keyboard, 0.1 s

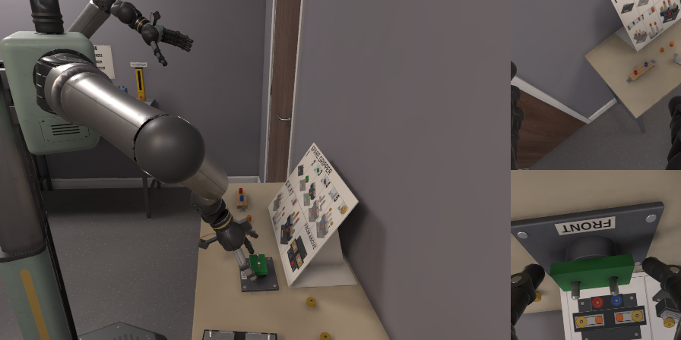R 9 612 746, 50 86 8, -8 -5 100, 87, tips 0 -56 145, 23 96 135, 0 49 147, -23 94 136. L -296 130 1352, 80 57 -20, -47 38 -80, 126, tips 0 76 145, 23 -74 147, 0 -74 147, -23 -74 147. Camera 657, 1 41 91, 100 -3 0

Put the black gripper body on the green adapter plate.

R> x2 thumb 0 1 0
